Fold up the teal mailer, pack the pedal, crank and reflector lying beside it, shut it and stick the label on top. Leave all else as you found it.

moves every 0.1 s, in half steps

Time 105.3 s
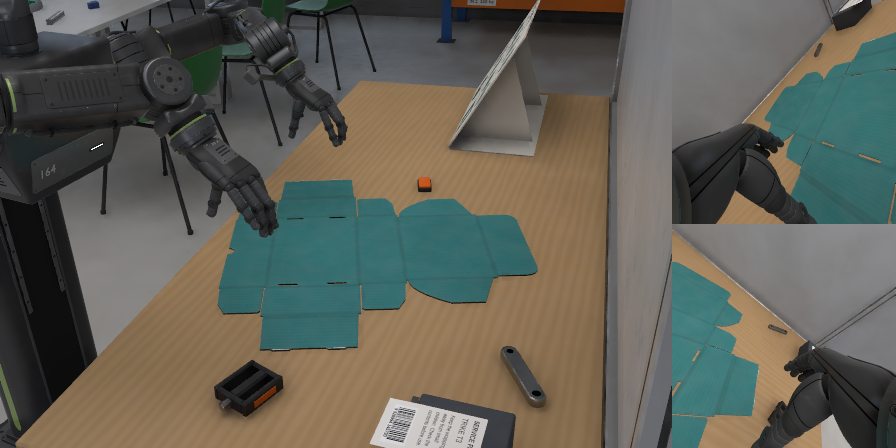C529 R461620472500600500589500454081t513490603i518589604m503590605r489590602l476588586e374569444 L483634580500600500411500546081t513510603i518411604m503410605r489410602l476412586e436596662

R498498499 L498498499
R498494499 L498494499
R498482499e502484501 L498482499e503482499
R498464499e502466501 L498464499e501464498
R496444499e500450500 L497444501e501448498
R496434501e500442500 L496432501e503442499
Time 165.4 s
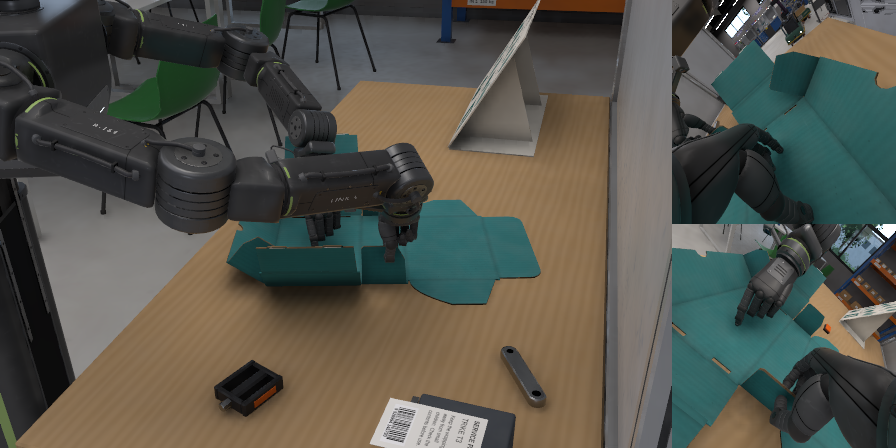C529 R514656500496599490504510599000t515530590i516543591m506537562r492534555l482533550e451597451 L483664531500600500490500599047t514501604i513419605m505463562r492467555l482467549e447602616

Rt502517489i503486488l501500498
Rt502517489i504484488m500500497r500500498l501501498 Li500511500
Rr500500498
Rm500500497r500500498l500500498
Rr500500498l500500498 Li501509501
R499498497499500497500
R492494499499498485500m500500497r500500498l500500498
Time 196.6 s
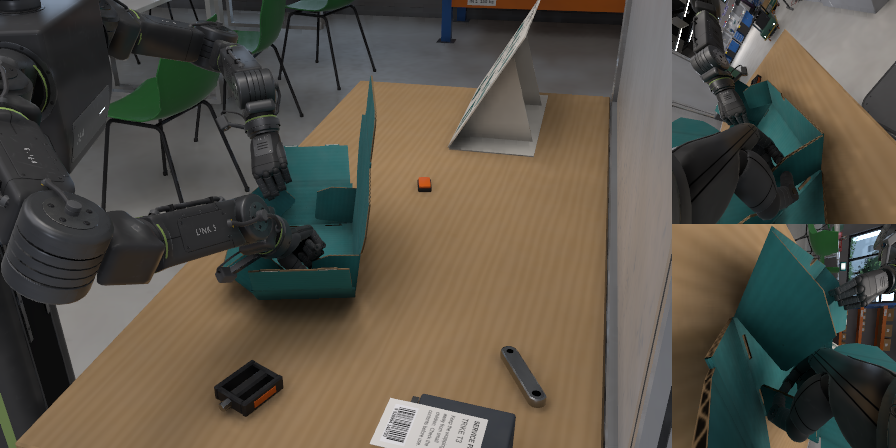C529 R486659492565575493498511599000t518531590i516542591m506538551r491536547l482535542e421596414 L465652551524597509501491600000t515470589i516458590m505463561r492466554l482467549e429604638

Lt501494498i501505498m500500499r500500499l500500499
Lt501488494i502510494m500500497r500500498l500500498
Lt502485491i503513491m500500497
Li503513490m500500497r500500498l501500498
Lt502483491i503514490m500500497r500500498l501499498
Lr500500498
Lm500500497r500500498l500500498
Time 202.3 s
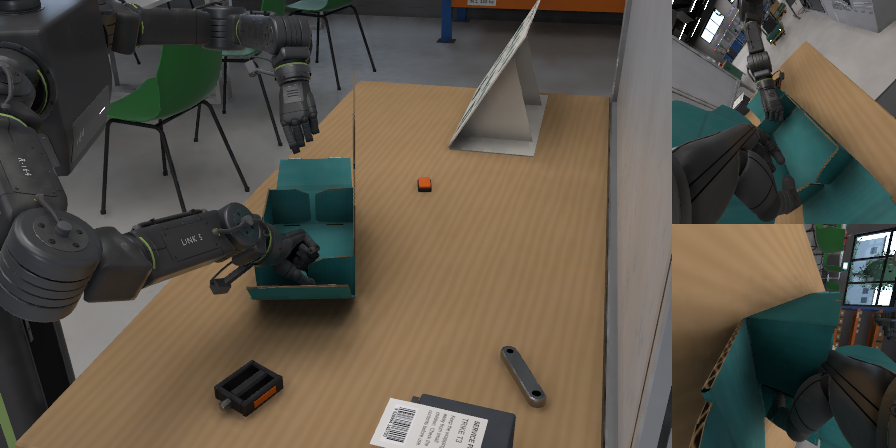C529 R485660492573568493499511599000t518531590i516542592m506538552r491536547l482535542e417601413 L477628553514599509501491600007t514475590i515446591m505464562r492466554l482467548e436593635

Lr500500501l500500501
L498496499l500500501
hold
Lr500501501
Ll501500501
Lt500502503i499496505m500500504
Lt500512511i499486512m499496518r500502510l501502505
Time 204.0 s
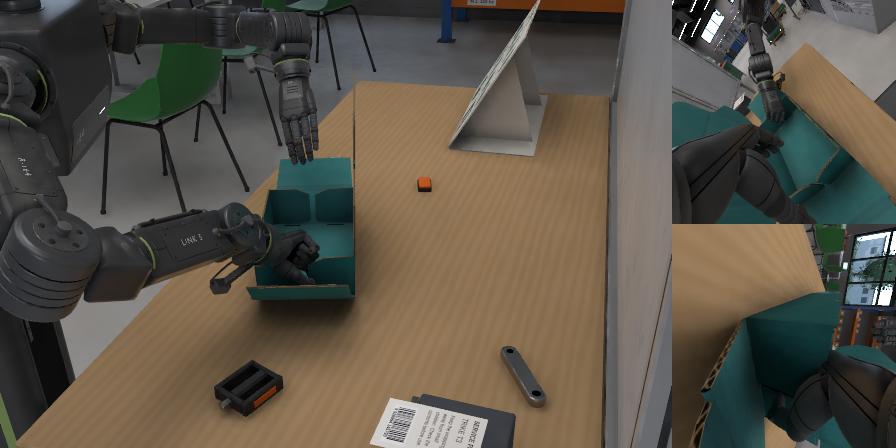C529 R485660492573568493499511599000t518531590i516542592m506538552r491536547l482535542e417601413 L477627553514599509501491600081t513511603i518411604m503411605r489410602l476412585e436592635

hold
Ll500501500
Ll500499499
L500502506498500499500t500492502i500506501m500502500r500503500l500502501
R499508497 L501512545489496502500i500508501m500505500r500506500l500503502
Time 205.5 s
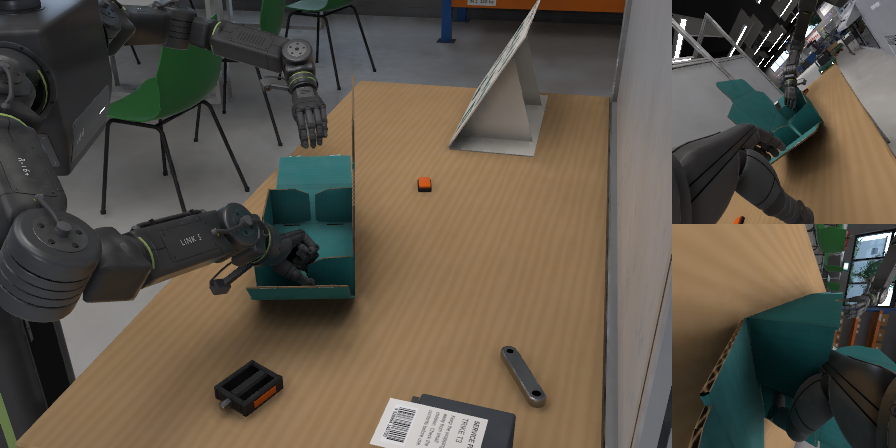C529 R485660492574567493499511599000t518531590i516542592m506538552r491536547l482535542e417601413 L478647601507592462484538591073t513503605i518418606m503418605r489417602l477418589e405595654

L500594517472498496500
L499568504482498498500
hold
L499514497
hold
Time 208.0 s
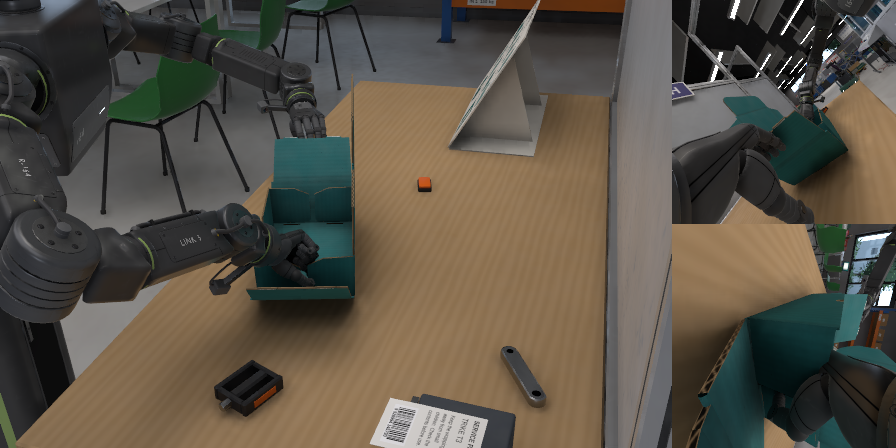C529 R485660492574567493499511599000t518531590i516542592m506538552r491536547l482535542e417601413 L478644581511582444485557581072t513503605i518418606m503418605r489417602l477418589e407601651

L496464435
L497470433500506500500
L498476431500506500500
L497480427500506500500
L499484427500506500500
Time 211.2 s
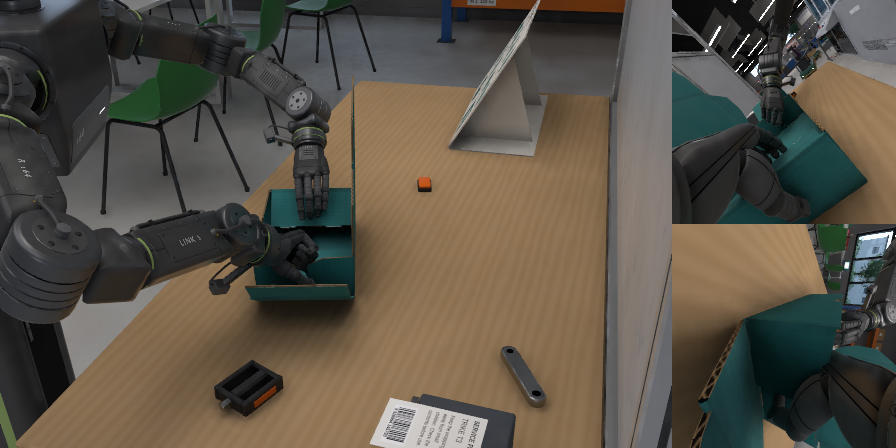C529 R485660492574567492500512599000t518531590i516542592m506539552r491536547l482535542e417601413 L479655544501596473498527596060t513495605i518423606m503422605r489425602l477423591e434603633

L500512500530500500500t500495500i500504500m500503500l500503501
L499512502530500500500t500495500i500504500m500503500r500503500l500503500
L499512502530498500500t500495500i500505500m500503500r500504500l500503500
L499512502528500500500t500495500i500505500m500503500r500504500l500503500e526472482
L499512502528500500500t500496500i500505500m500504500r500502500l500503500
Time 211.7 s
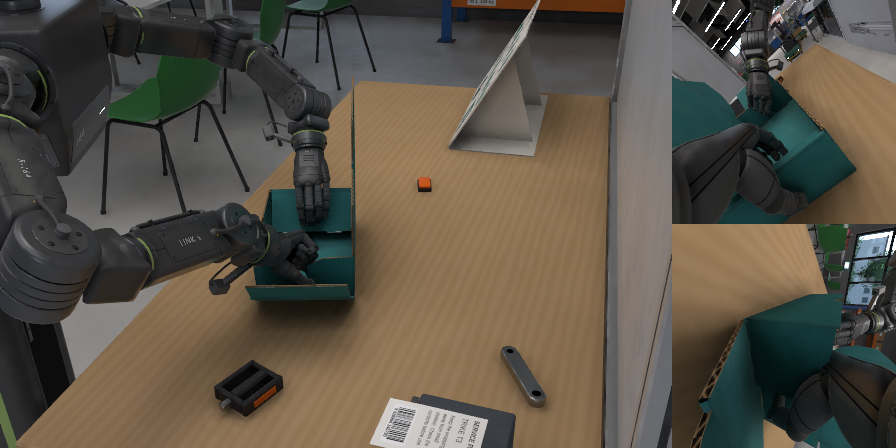C529 R485660492574567492500512599000t518531590i516542592m506538552r491536547l482535542e417601413 L479658545501600493497507600050t513489605i517428606m503426605r489430602l477428592e439599630

L499512504528500500500t500495499i500504499m500504500r500502500l500503500
L499512504527500501500i500505499m500504500l500503500
L499510504525500501500t500495499i500505500m500504500l500504500
L499508504521500501500t500495499i500504500m500505500l500504500
L498504506515500499500t500495500i500504500r500501500l500504500
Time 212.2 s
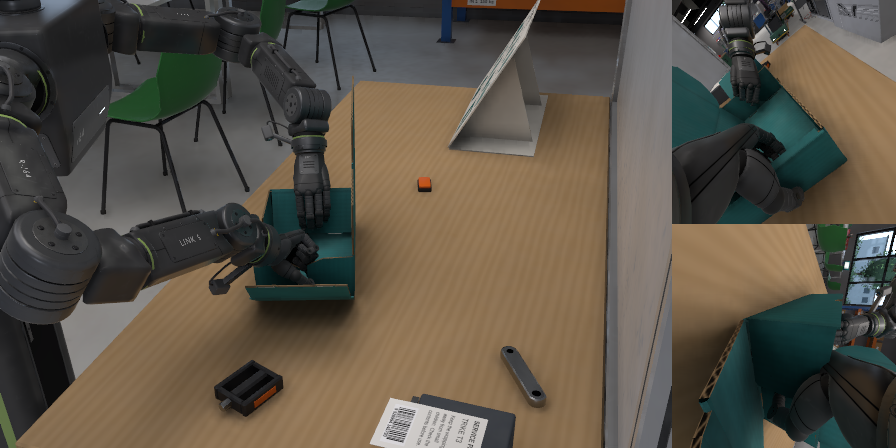C529 R485660492574567492500512599000t518531590i516542592m506538552r491536547l482535542e417601413 L479660547500600508498492600039t513484604i517433605m503432605r489431602l477434592e443595626

L500502506506500500500t500495500i500504500m500504500l500503500
L499500508498500499500i500504500l500503500
L499498508494500500500t500496500i500505500m500504500r500501500l500503500
L498498510492500499500t500495499i500506499m500505499l500503500
L498496510492500499500t500495499
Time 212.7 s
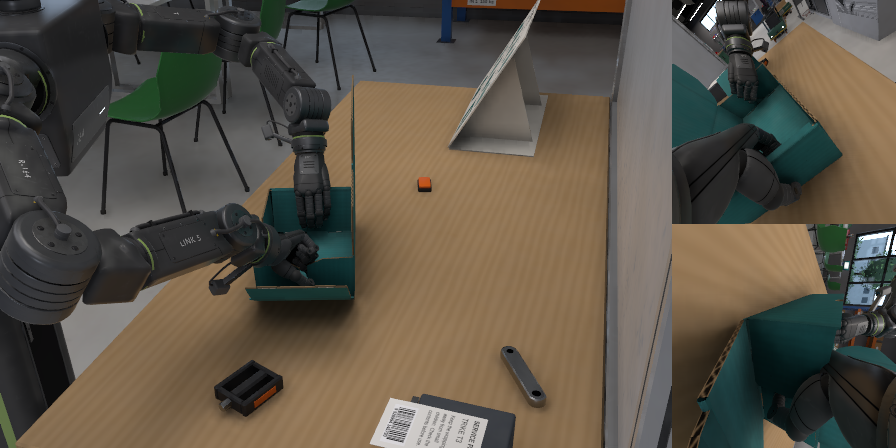C529 R485660492574567492500512599000t518531590i516542592m506538552r491536547l482535542e417601413 L479660548500599510497490599029t513478604i517437605m503436605r489433602l477439592e443595627

L499498508492500499500t500495499i500506499m500505499r500501500l500502500
Lt500495499i500507499l500502500
L500500506t500495499m500506499r500501500l500501500
Lt501494499i500508499r500501500l500501500
Lt501493498i500509499m500507499r500502500
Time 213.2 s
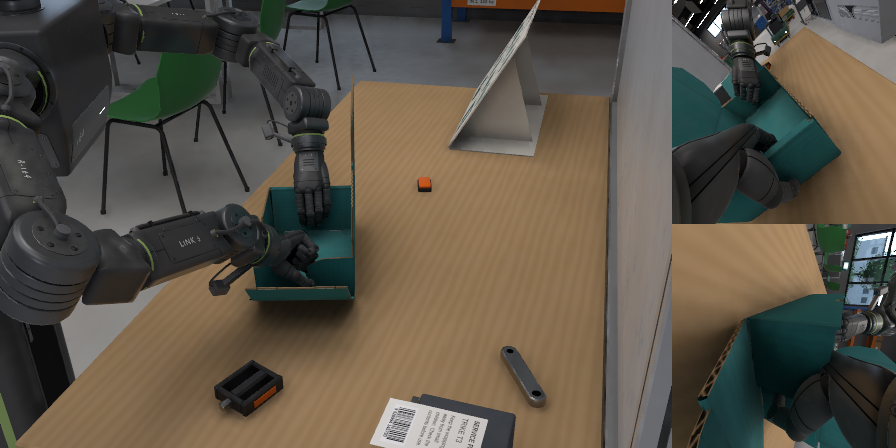C529 R485660492574567493500511599000t519531590i516542592m506538552r491536547l482535542e417601413 L479660549501600507498493600025t513475603i517438605m503437605r489434602l477440592e441595629

Lt501492498i500510499
Lt501491497i500511498m500508498r500502500l500502500
Lt501490497r500502500
Lt501489496i499512497r500502500
Lt501488496m501509498r500502500l501502500
Lt501487496i500513497r500502500
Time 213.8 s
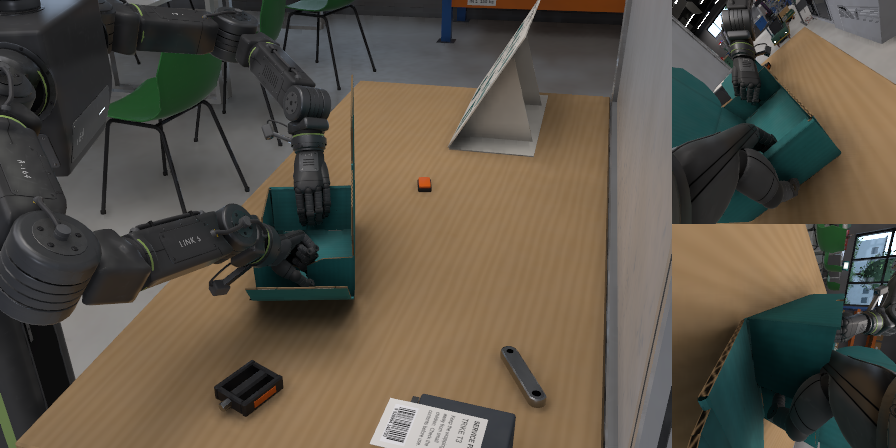C529 R485660492574567493500511599000t518531590i516542592m506538552r491536547l482535542e417601413 L479660549501600507498494600023t513474603i517439605m503437605r489437602l477441592e441595629

Lt501486495r500503500
Lt501484495i500514497
Lt501483494i499514496m500509497
Lt502481493i499516496m500511497r500503499
Lt502480493i499517496m500511497l500502500
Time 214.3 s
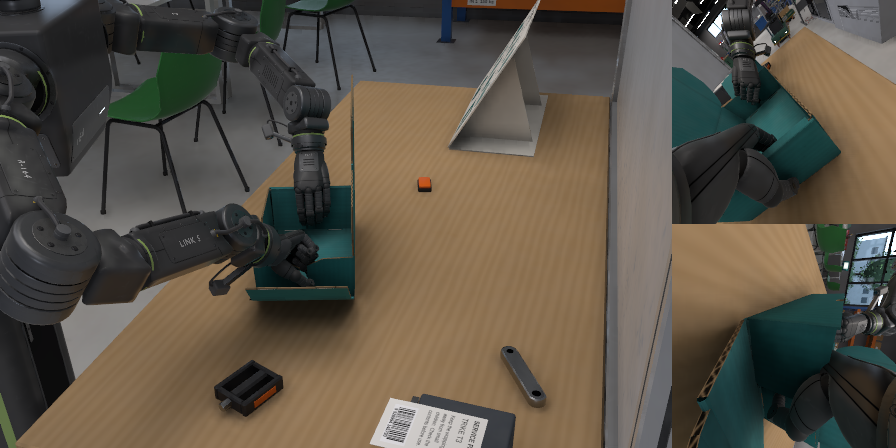C529 R485660492574567493499511599000t519531590i516542592m506538552r491536547l482535542e417601413 L479660549501600507498493600020t513473603i518441605m504439605r489439602l477441592e441595629

Lt502480492r500503500
Lt502479491i500516495m500510497
Lt502478490i500515495m500510497r500502500l500502500
Lt502477490i499515495r500503499
Lt502477489i499514495r500503499l500502499
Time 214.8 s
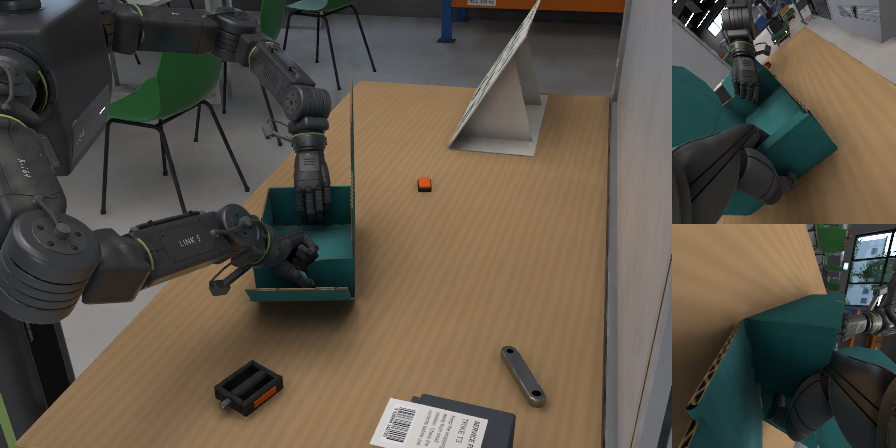C529 R485660492574567493499511599000t519531590i516542592m506538552r491536547l482535542e417601413 L479660550500600507497493600005t514466601i518449604m503448604r489443601l477444592e441595629

Lt503479489i499512495m500506498r500503500l500502499
Lt503478489i500514495m500507498
Lt503480490i500512496
Lt502485493i500509497m501505498r500501500
L496500499497502490500t501489496i499507498m501504499
L494500500494504476500t501491497i499506498m500503499l500499501
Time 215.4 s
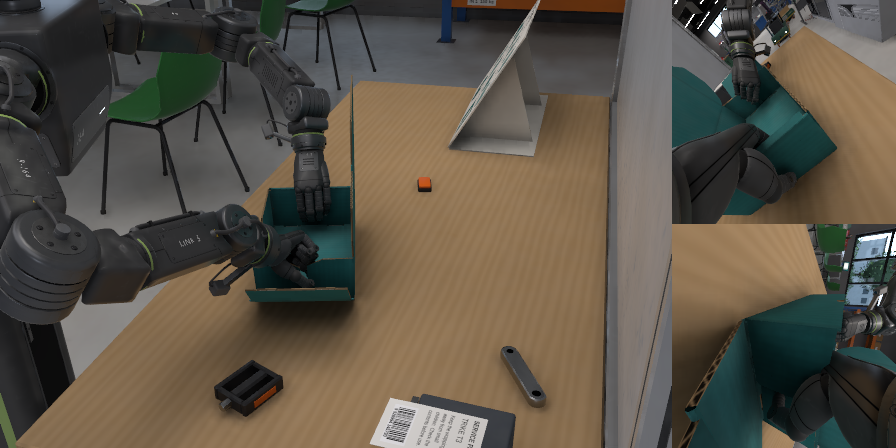C529 R485660492574567493499511599000t519531590i516542592m506538552r491536547l482535542e417601413 L479660550501600507497494600005t513467602i517450604m504448604r490446601l477446591e441595629

L491504501490506464500t500493498i500505499
L490506503488504457500i500504499m500502499
L490510503487502455500i500505499m500504499l500501500
L491512501484500456500
L493516502485500465500t501493498
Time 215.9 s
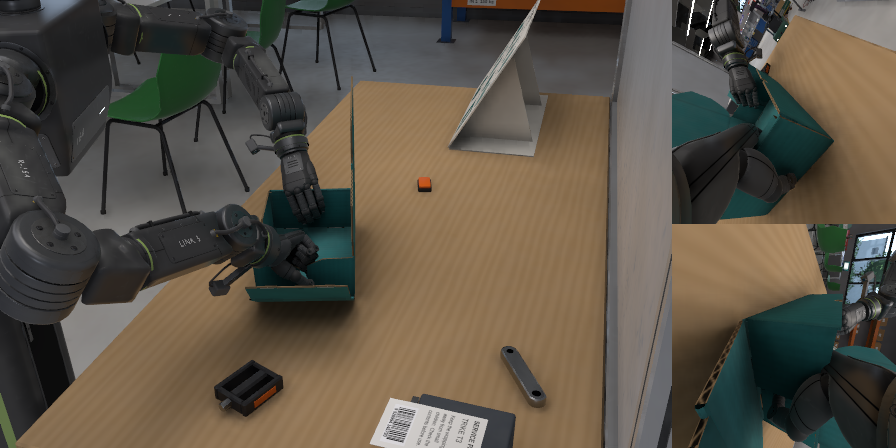C529 R485660492574567493499511599000t519531590i516542592m506539552r491536547l482535542e417601413 L479661550530595498499502600006t512467603i517450605m503449605r490446601l477446592e435597636

L494520500
L496526499i500504499l500501500
L498530499
L497534501m500502499
L499538502i500503499
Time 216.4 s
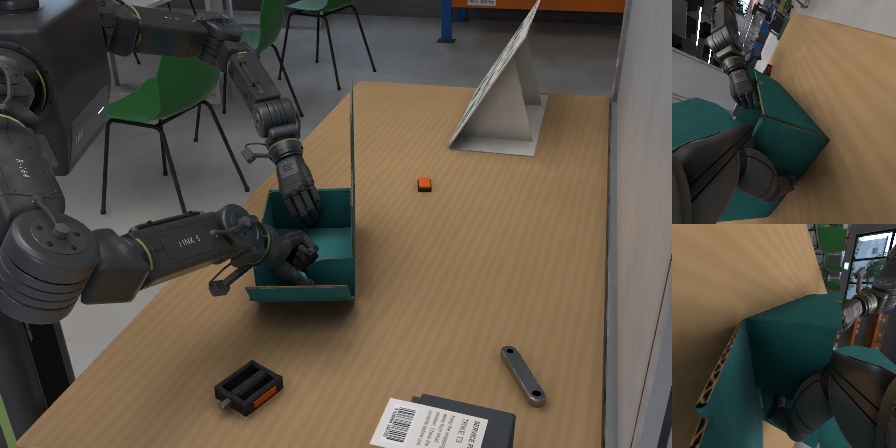C529 R485660492574567493499512599000t519531590i516542592m506539552r491536547l482535542e417601413 L478663549536593495499506600006t511469603i517451604m503450604r490446601l477447592e432600637

L499536504l500501500
L499536504
hold
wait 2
Lt502494498
Lt500499500i500501500m500500501
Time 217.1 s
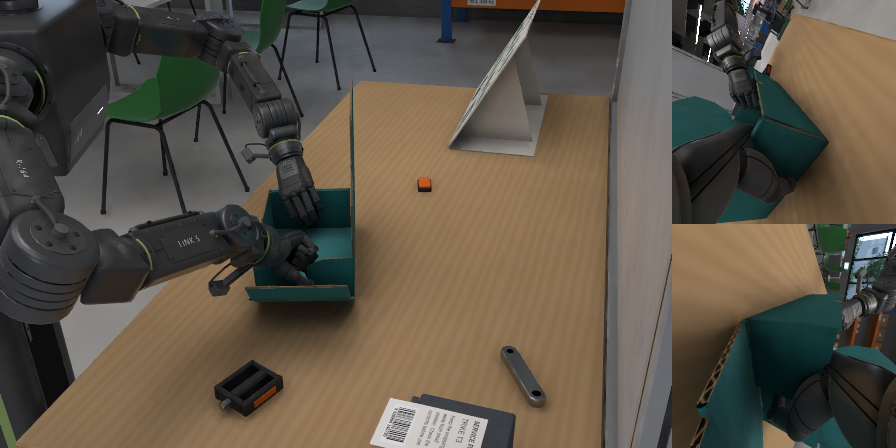C529 R485660491574567493499512599000t519531590i516542592m506539552r491536547l482535542e417601413 L478663549534594495499506600006t510470604i517452604m503451604r490446601l477448592e433600637

Lt500501500i500499500m500499500r500499500l500499500
Lt501501500i500498500m500498500r500498500l500498500
Lt501501499i500496500m500497499r500497500l500497500
Li500497500m500498500r500499500
Lr500501500
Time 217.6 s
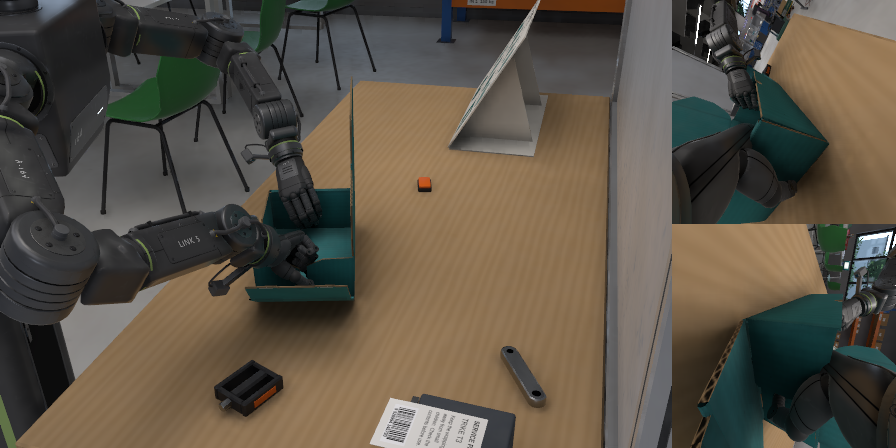C529 R485660491574567492500512599000t519531590i516542592m506539552r491536547l482535542e417601413 L478664548534594495499506600013t509474603i517449604m503448604r489444601l478445592e433600636

Lt501499500r500503500
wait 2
Lt501498500
hold
L503526510
L503514510t501498500
L503506510
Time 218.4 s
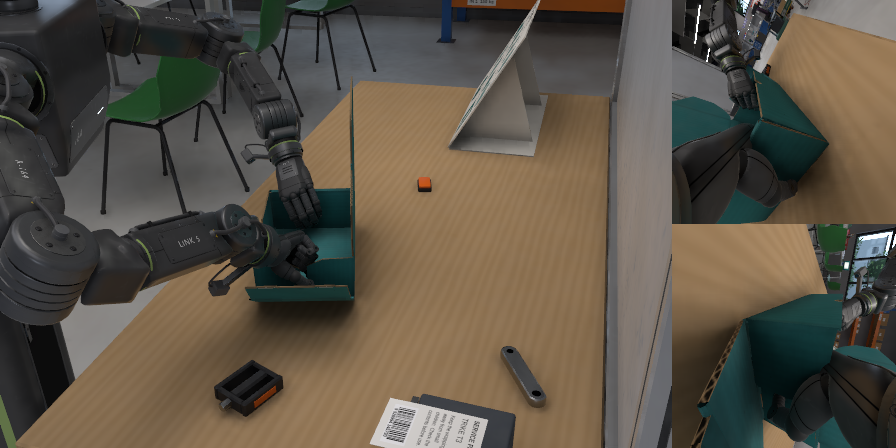C529 R485660491574567492500512599000t519531590i516542592m506539552r491536547l482535542e417601413 L478663549534594496499505600013t510474604i517449604m503448604r490447601l478444592e433600636

L503504510
hold
hold
hold
Rt503517489i502489493 L501508504t499500500
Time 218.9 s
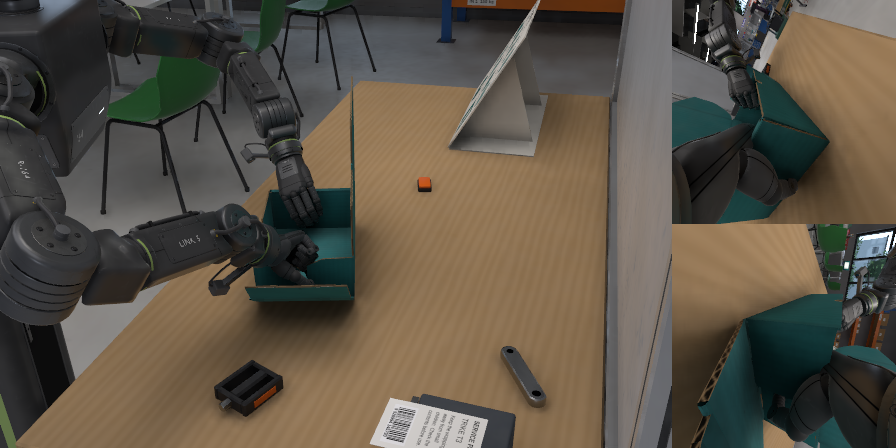C529 R485660492574567492500512599000t519531590i516542592m506539552r491536547l482535542e417601413 L478663549536593496499505600012t511473604i517449604m503448604r490447601l478444592e432600637

R500504500t502508496i501495498m500500501 Lt499501500
Rt500499500i500501500
R498502499
R491490501t500498499i499502500 Lt501501500i500499500m500499500l500499500
R480472501t500498499i499502500 Lt502502500i500498501m500498501r500499501
R469444504t500496500i499505500r500500501l500500501 Li500498501
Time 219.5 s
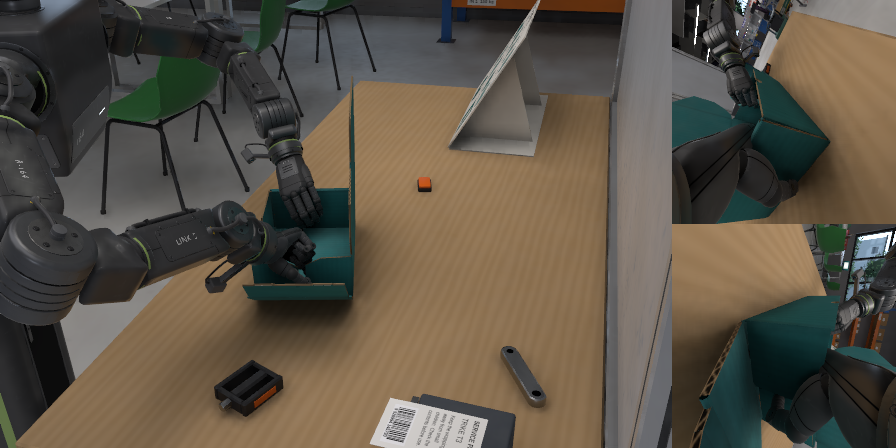C529 R483658492574567493500511599001t519528590i516544592m506539552r491536547l482535542e416601413 L478663549536593496499505600015t511475604i517447605m503447605r489446602l478444592e432600637

R461420503502500501500t498493501i499510500m500499504r500499503l500499503 Li500498501l499499500
R461402501508504514500t497496501m500498506r501497504l501497503 Lr500499500
R466396494514510531500t496498500m500499505r500499505l500499503
R479400488521516552500t498501499i500502499m499500505l501498503
R492408482528520570500t499502499m499500504r500500502
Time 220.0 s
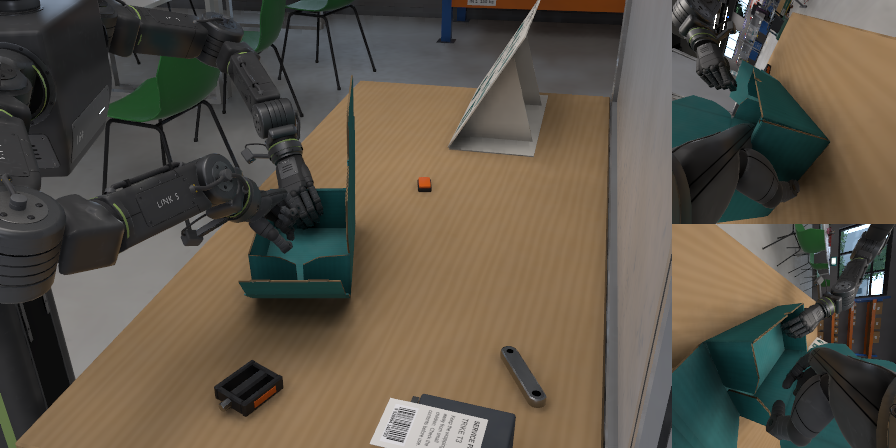C529 R477640490561579494504504600009t515524590i515554592m505537560r491534552l482532547e413591408 L478663549536593495499506600017t512475604i517446605m503446605r489445602l477443592e432600637

R502416482532522580500r500500502l501499502
R507424481534522581500t500501500
R506444489527516561500m500500501r500500502
R504466495517510536500l500500501
hold
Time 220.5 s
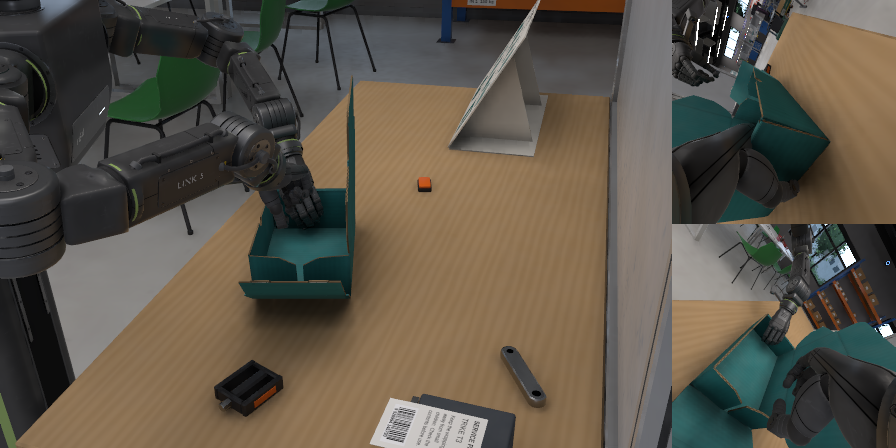C529 R476630488524597504517492598008t515525590i515554591m505537562r492534555l482532549e415583408 L478663549536593495499506600017t512475604i517446605m503446605r489445602l477443592e432600637

Rl500501501
R499498502501500503500
hold
hold
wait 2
Rt500497504i499503505m500500504r500500501
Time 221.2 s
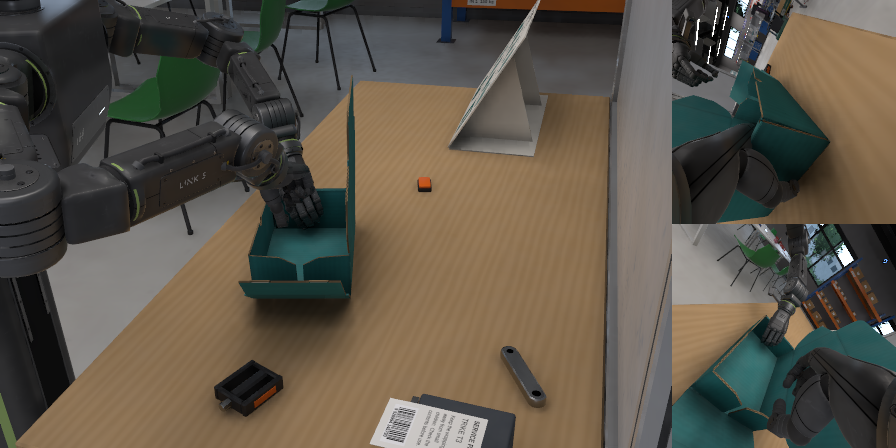C529 R476629488522597505517491598008t515525590i515554591m505537562r492534555l482533550e415583408 L478663549536593495499506600017t512475604i517446605m503446605r489445602l477443592e432600637

Rt500488511i498514512m500502517r500498510l500499503
Rt500476514i499525513m499520535r499506532l500500522
Rt499472509i502527507m498546537r497539545l498520539
Rt499477502i504517501m499544524r498555534l494551532
Rt498487498i504509498m500529507r499547513l494551514
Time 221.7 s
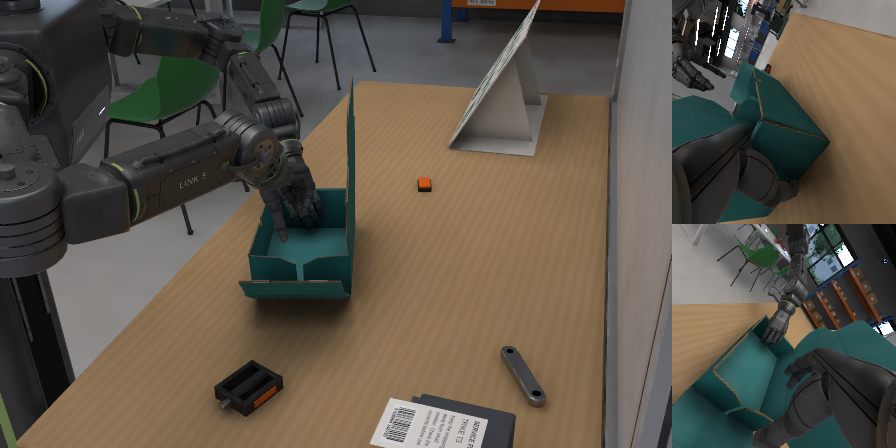C529 R476629488522597505517491598073t514495605i515586605m503575605r489566603l480553590e415583408 L478663549536593495499506600017t512475604i517446605m503446605r489445602l477443592e432600637

Rm500515500r500520500l497531498
Rr500508498l500511496
Rr500504499l500506497
hold
hold
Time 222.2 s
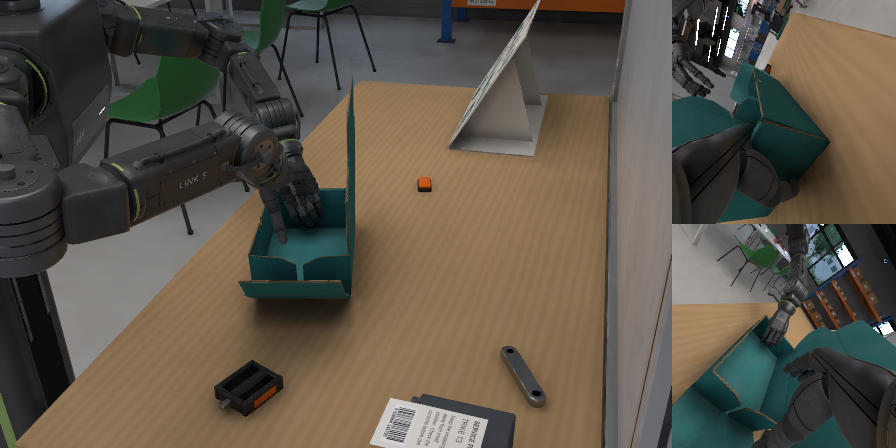C529 R476629488522597505517491598081t513489603i517586605m503589605r489589602l477587586e415583408 L478663549536593495499506600017t512475604i517446605m503446605r489445602l477443592e432600637

hold
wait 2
R498500493502500501500t500502501i500501500
R492504452509502503500t500508502i500497500m500495500r500495500l500497502
R488508406518504509500
R483510366526506511500i500496500m500495500r500495500l500497502
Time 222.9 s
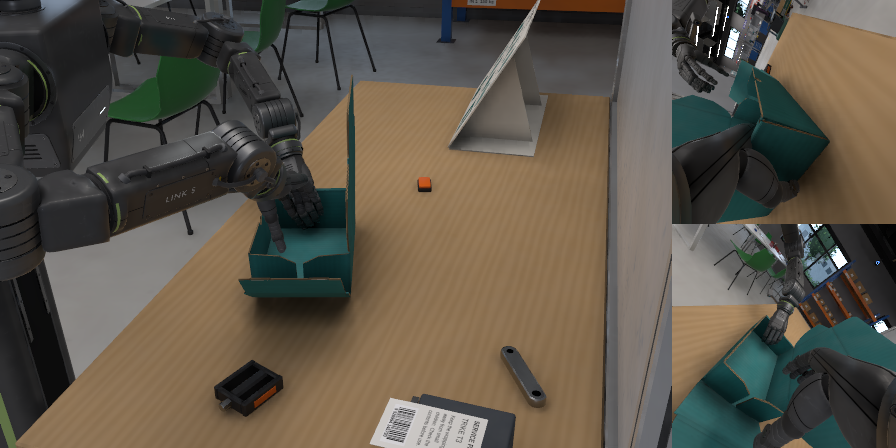C529 R475630480520598510518486597075t513496605i517583605m503585605r489585602l477585587e410583406 L478663549536593495499506600017t512475604i517446605m503446605r489445602l477443592e432600637

R481512348529506515500t500501500i501500500m500501500r500496500l500497502
R481512342531506514500t500508501i500496501m500498500
R482516346531504514500t500500499i500499500
R485540367537504509500t500506501i500497501m500498500
R487568395541502504500t501516500i500491500m500495500
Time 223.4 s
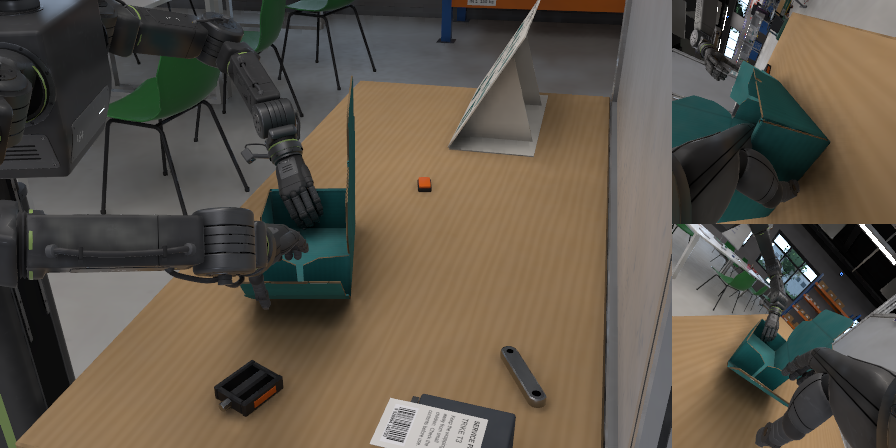C529 R472634451512594531523467591067t513502605i518580606m503583605r489582602l476583589e395582402 L478663549536593495499506600017t512475604i517446605m503446605r489445602l477443592e432600637

R492590435541502498500t500497500i500501500m500499500
R496596471536500494500t500492499i500504499
R498574493525502494500m500501500
R499544502
hold
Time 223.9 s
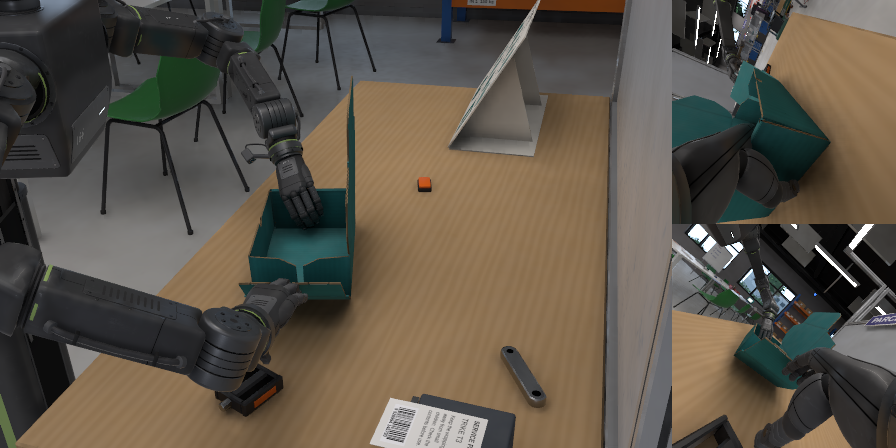C529 R471648446514586550523448582071t513498605i518581605m503582605r489582602l476583589e398589403 L478663549536593495499506600017t512475604i517446605m503446605r489445602l477443592e432600637

hold
hold
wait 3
R498496506
hold
R498496506
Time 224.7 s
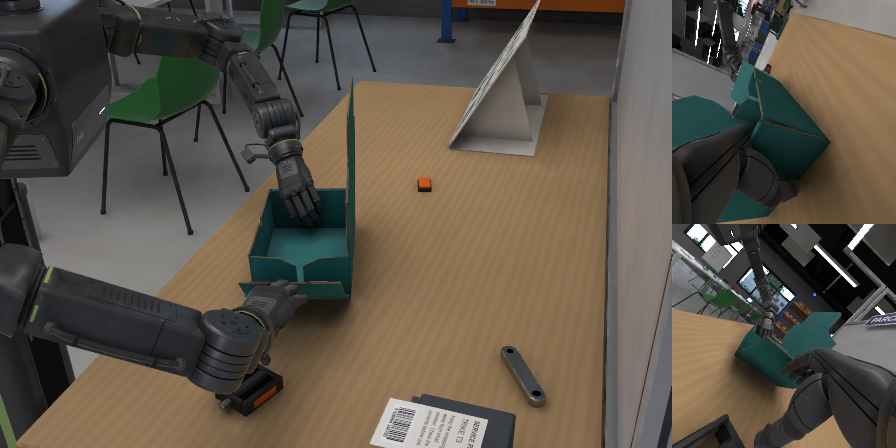C529 R471649446514586550523448582071t513498605i518581605m503582605r489582602l476583589e398589403 L478663549536593495499506600017t512475604i517446605m503446605r489445602l477443592e432600637

hold
hold
R499498519
R501498537
R503488555505498498500
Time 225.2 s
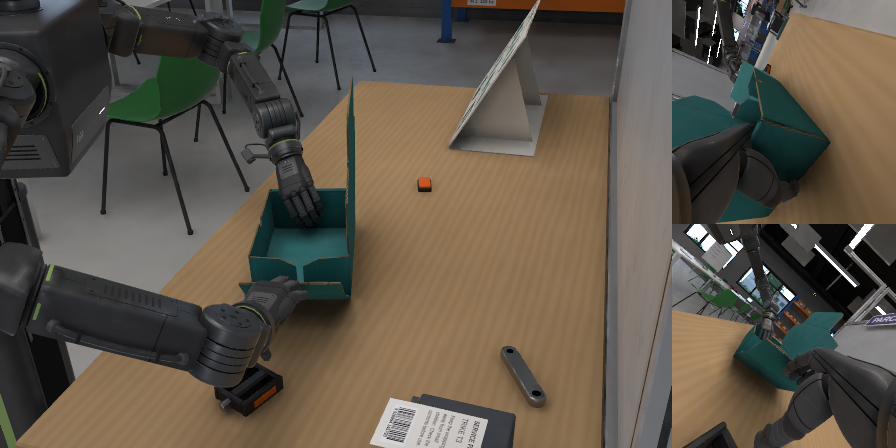C529 R471648450514586550523448582071t513498605i518581605m503582605r489582602l476583589e398589403 L478663549536593495499506600017t512475604i517446605m503446605r489445602l477443592e432600637

R503476563510498497500
R503468567512500496500
R503464567510500497500
R502464569
R502466569504498499500
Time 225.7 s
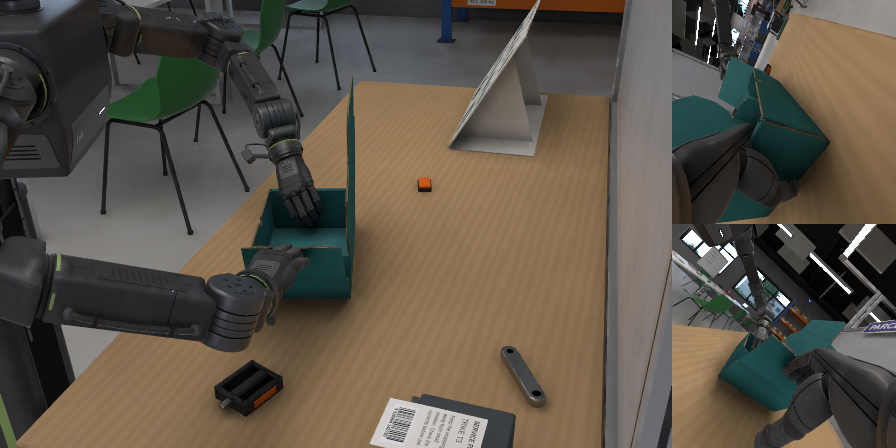C529 R472643462515582554522443580071t513497605i518581605m503582605r489582602l476583589e398589403 L478663549536593495499506600017t512475604i517446605m503446605r489445602l477443592e432600637

R504470572503496499500
R505472574503494499500
R505478574500494500500
R504482576500492500500
R506490577500490500500
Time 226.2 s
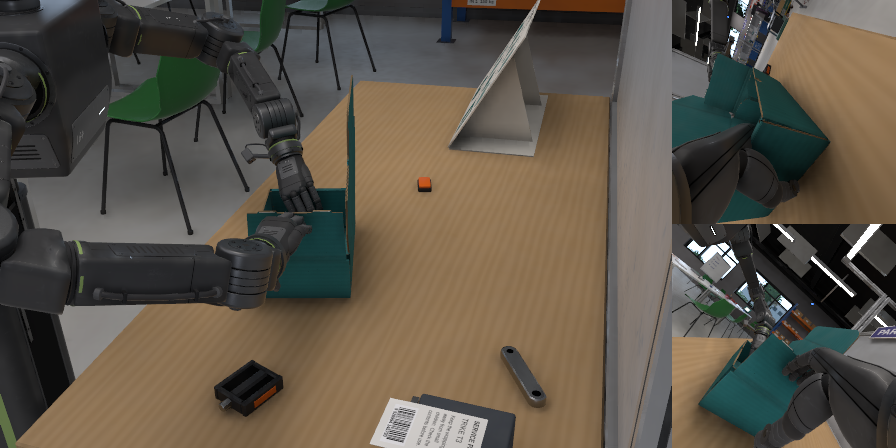C529 R473638476513582556518443580071t513497605i517581605m503581605r489582602l476583589e402591404 L478663549536593495499506600017t512475604i517446605m503446605r489445602l477443592e432600637

R509498576500488500500
R509510576500488500500i500501500e542540524
R508520571500488500500
R506534566500490500500
R506544560501492498500
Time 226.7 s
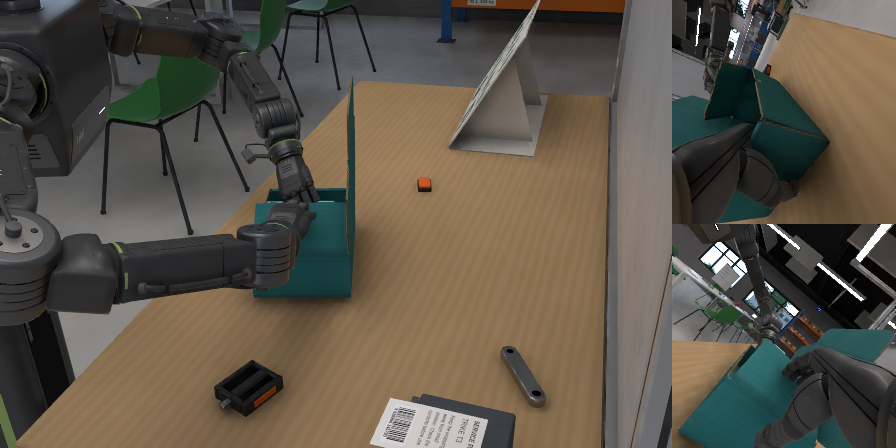C529 R475641490508582557512443581071t513497605i517581606m503581605r489582602l476583589e410598409 L478663549536593495499506600017t512475604i517446605m503446605r489445602l477443592e432600637

R503554550500494500500i501503499e528550529
R503560539e519550528 Le505496498
R499546525i500500499m500502500
R499528515i500499500
hold
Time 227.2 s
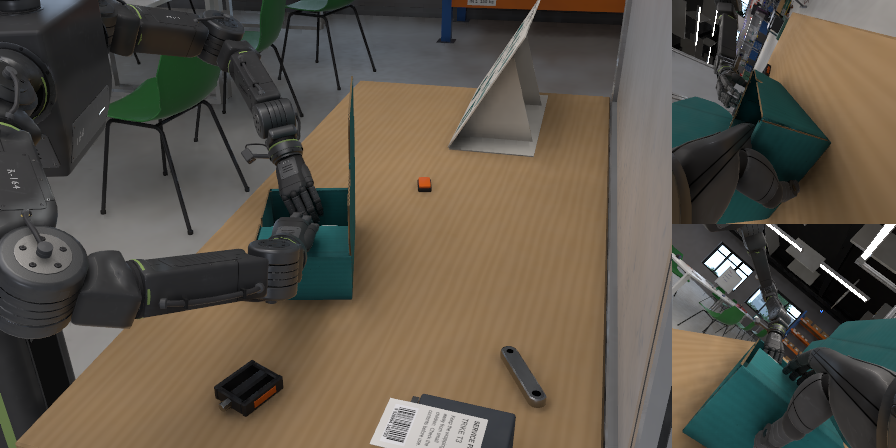C529 R475650496507582557510442581072t513497605i518582605m503582605r489582602l476583589e414606413 L478663549536593495499506600017t512475604i517446605m503446605r489445602l477443592e432599637

hold
hold
R499500502i500499501
R501500503t500502500i500498501r500498500l500499500
R506502507498498499500t500504500i500499500r500496500l500498501
R511506510498494499500i499500500r500495500
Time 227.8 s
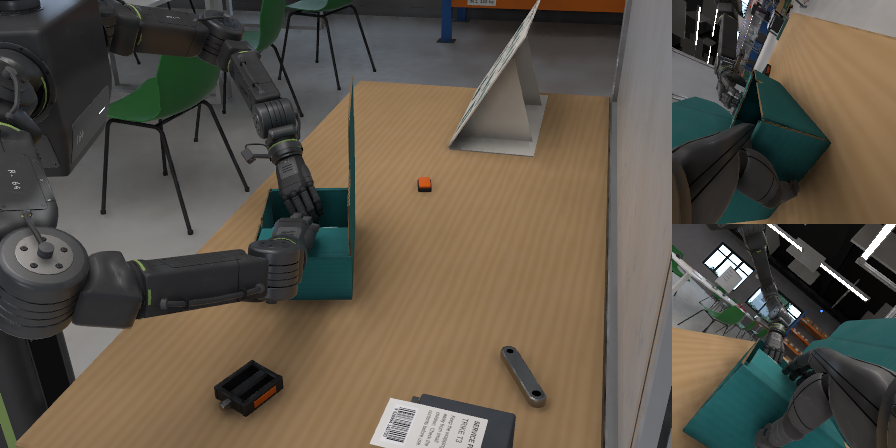C529 R475650496507582557510442581071t513499605i518582605m503583605r489581602l477582589e414606414 L478663549536593495499506600017t512475604i517446605m503446605r489445602l477443592e432599637

R510510512491496501500t500504500i500501500r500495500l500496502
R509512512482496502500t500507501i500495501m500497500r500498500
R502514511471498502500
R500516511463500503500t500508501 Lt501500501
R501518509463500503500r500499500
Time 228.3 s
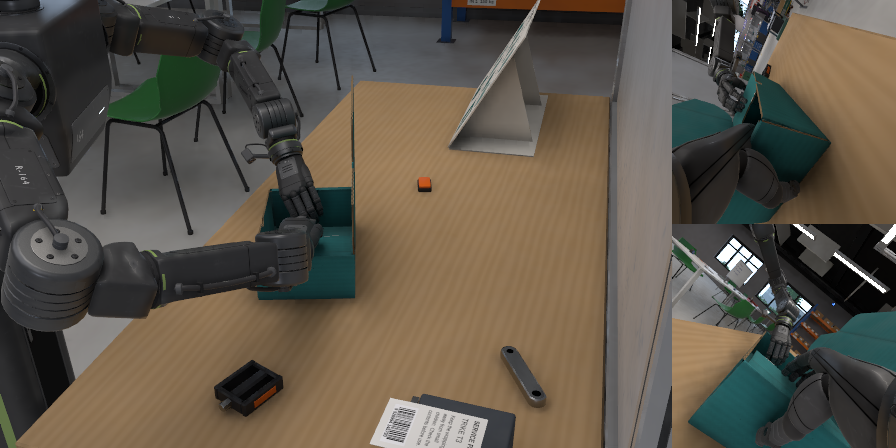C529 R477653497505588547509453588066t513501605i518579606m503580605r489577602l476578591e418604415 L478663549536593495499506600018t512476604i517446605m503446605r489445602l477443592e432599637

R500516506464500504500
R501516504467500503500
R499514502469500504500t500506500i500498500m500499500r500499500l500499500
R499512502469500504500
R497512501469500504500i500497500m500498500l500499500
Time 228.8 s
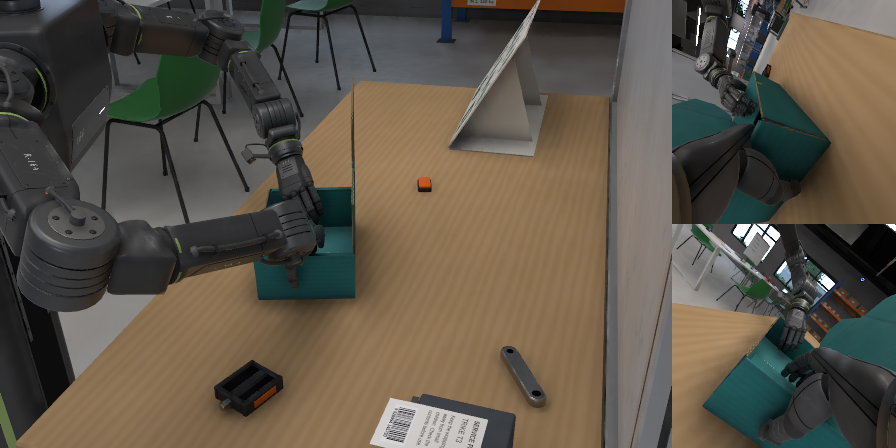C529 R477656497502597526510474596060t513506605i518577606m503579605r490576602l477576591e423599416 L478663549536593495499506600018t513476605i517446605m503446605r489445602l477443592e432599637

R497512501470500502500t500504500i500497500m500498500r500499500l500499501
R498512499471500502500i500496500m500497500l500498501e527474512
R499512497471500502500t501504500l500497501
R499512497473500503500t501504500i500496500m500497500r500499500
R499512497473500503500t500505499m500497500l500497500
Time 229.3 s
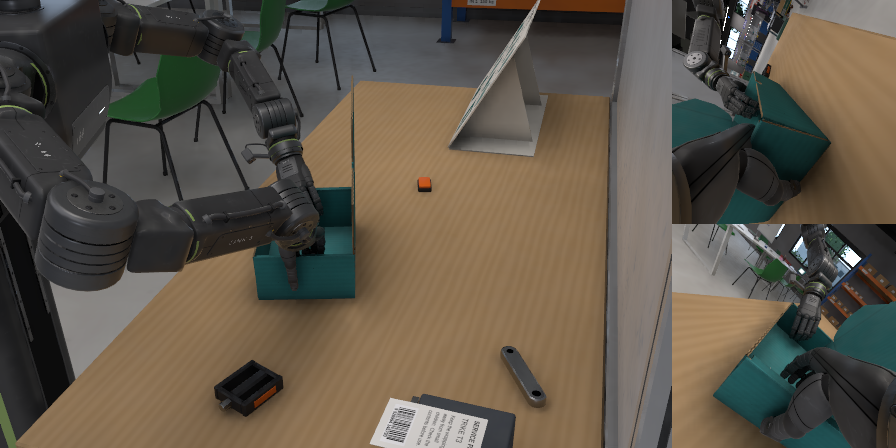C529 R477658496501600507510493599052t513510605i518574606m503576605r490575602l477573592e428594419 L478663549536593495499506600017t513476605i517446605m503446605r489445602l477443592e432599637

R499510496473500503500i500496500m500497500r500499500
R499510497473500503500t500505499i500495500m500496500l500496500
R499510496474500501500t500504500i500495500m500496500r500499500l500496500
R498508495478500501500t500504500i500495500m500496500l500496500
R498504495485500501500t500504500i500495500m500496500r500499500l500497500
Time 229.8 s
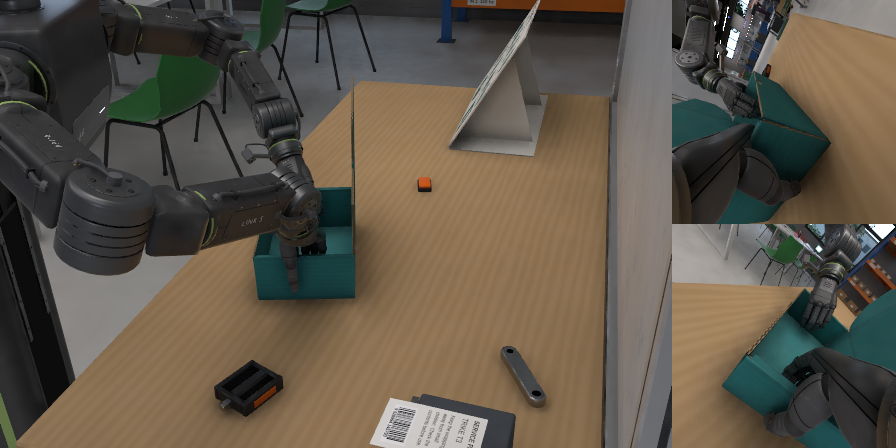C529 R477660495499599490510510599041t513516604i518569606m503570605r490573602l477567592e432592422 L478663549536593495499506600017t513476605i517446605m503446605r489445602l477443592e432599637

R498502493494500500500t500504500i500495500m500496500l500497500
R499500491500500500500t500504499i500495499m500496500r500499500l500497500
R497498490506500500500t500504499i500494499m500496500l500497500
R497498490509500499500m500496499r500499500l500497500
R497496490509500499500t500503500m500496500
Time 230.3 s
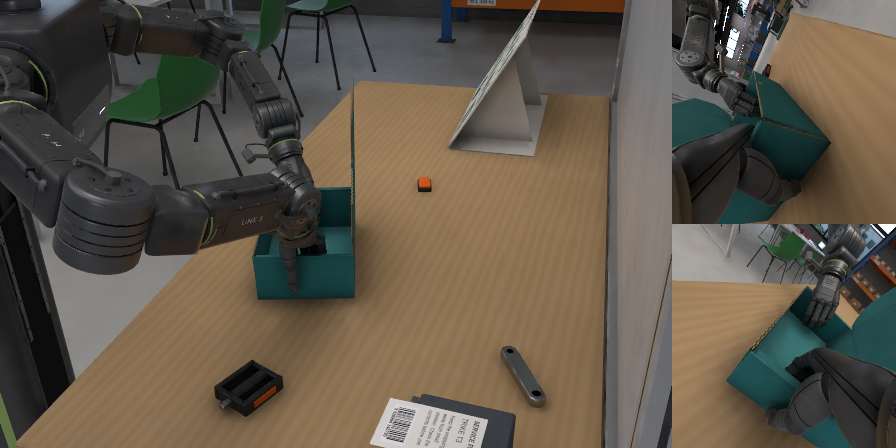C529 R476660493499599489510511599032t513521603i518564605m503566605r490572602l476563592e432592421 L478663549536593495499506600017t513476605i517446605m503446605r489445602l477443592e432599637

R499498491509500499500i500496500r500499500l500498500
Rt500502500i500496500m500497500
Rt500502500i500495500m500496500r500499500l500498500
Rm500496499l501498500
Rt500502500r500499500
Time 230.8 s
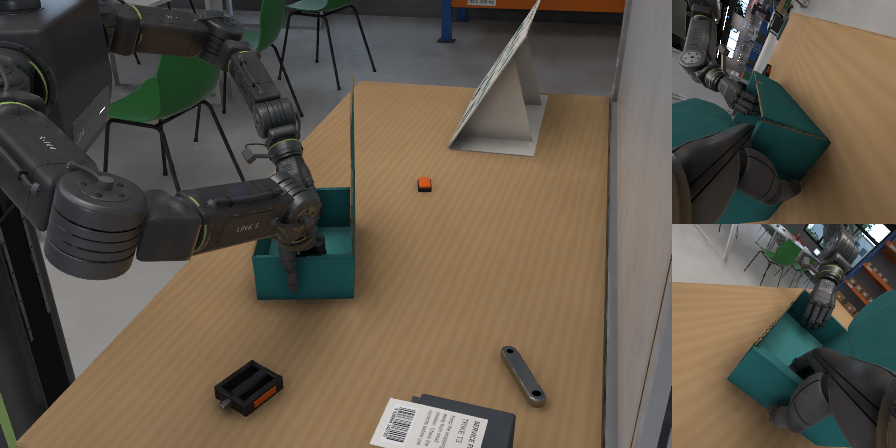C529 R476660493499600493510507599027t513524604i518563606m503565606r490571602l477561592e430592420 L478663549536593495499506600017t513476605i517446605m503446605r489445602l477443592e432599637

R498500499t500503499i500494499m500495499l500498500 L498500499500500500500
Rt500504499i500493499r500499500l500500499
Rt500505499i500492499m500495499r500499500
Rt500507498m500495499r500498500l500499500
Rt500508498i499492499m500495499
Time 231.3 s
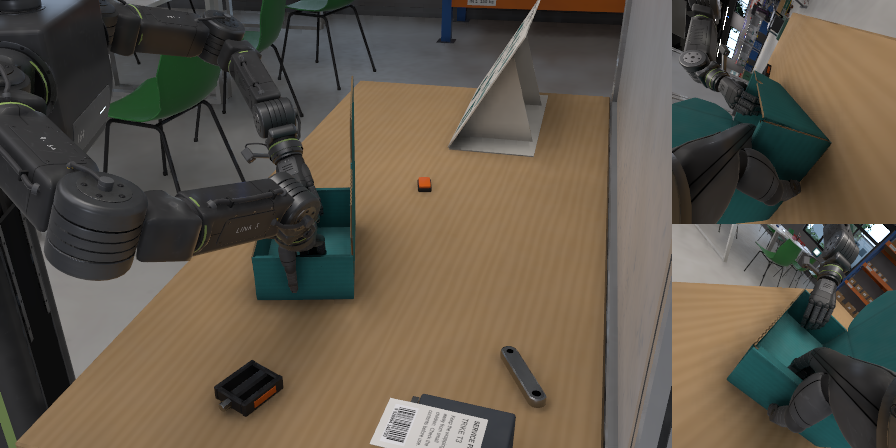C529 R476660493499600493510507599025t513525603i518562606m503563605r490570602l477560591e430593420 L478663549536593495499506600017t513476605i517446605m503446605r489445602l477443592e432599637

Rt501510497i499491498m500494499r500498500
R501498498t501511497r500498500
Rt501512497i500491498m500494499r500498500l500499500
R499498496t501514496i500490498r500498500
R499498497t501515495m500493498r500497500
